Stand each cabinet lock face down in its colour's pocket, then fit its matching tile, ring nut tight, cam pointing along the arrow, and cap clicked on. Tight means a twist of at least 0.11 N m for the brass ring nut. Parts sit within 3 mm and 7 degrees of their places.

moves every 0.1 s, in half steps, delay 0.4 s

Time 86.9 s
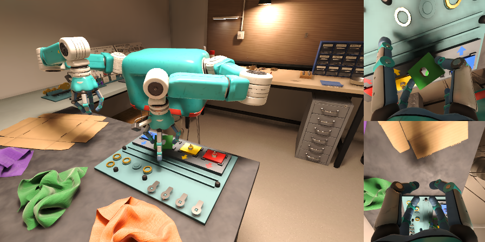C527 R413568411499600500597501525033t500477623i523500623m500523623r477500623e360528457 L484588381502599510401501512058t500536623i582500619m500464623r422500621e554542388

L502512490495512503500
L500510498
L500510500500500500500
L500508502
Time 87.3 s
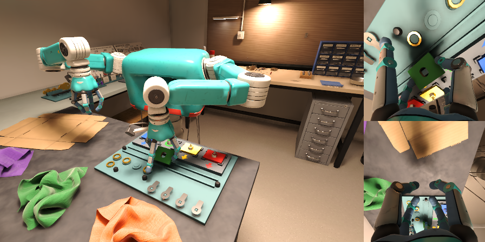C527 R413568411499600500597501525033t500477623i523500623m500523623r477500623e360528457 L485592370503600502412502548058t500536623i582500620m500464623r424500622e553544388

L500508502
L502506502
L502506502
hold
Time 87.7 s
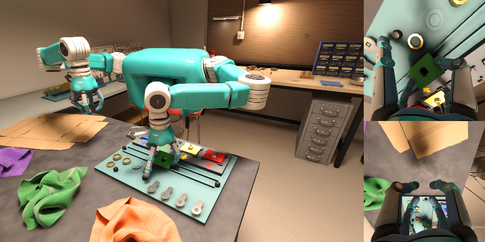C527 R413568411499600500597501525033t500477623i523500623m500523623r477500623e360528457 L485595369502600500414502551058t500536623i584500618m500464623r425500622e553546388

L500502502
hold
Lt500490498m500515497
Lt500497499m500505499
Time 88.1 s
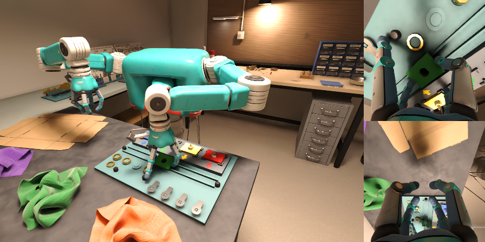C527 R413568411499600500597501525033t500477623i523500623m500523623r477500623e360528457 L485597369503600500414502550058t500536623i585500618m500464623r425500622e553546388

Lt500501500m500499500
Lt500502500m500498500
L502498500t500503500m500497500
hold
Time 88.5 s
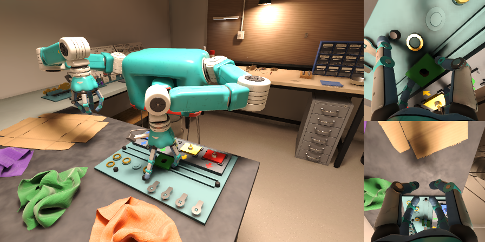C527 R413568411499600500597501525033t500477623i523500623m500523623r477500623e360528457 L485597369503600500414502550059t500536623i585500618m500464623r425500622e553547388

Li501500499r497500499
hold
hold
L500496502
